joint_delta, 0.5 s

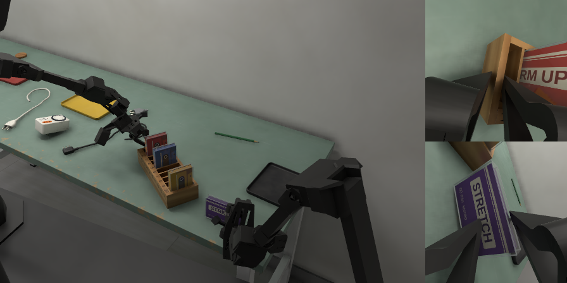R joints 68 26 132 46 -55 87, 337 -99 858, 82 47 -32, 39 -5 92, 34. L joints 16 27 100 44 43 130, 502 241 850, 15 -54 -83, -60 -71 36, 13. Camera -352 -336 1603, 75 32 -58, 40 -92 2

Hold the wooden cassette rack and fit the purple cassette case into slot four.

R500499500499498500494 L500500500500500500490
